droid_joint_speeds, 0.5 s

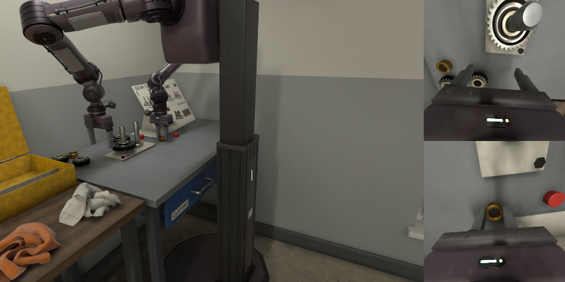R joints 63 34 -111 96 -56 -26 59, 354 -135 821, 0 0 -100, 100 -1 0, 37. L joints 77 40 -114 97 -58 -14 55, 418 183 878, 0 0 -100, -100 0 0, 94. Torso joints 874. Base. Camera -457 893 1237, 43 -84 -32, -89 -45 -1

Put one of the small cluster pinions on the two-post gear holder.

[0.00, 0.00, 0.00, 0.00, 0.00, 0.00, 0.00, 0.75, 0.05, 0.14, -0.03, -0.28, 0.06, 0.22, -0.37, 0.24, 0.000, 0.000, 0.000, 0.000]
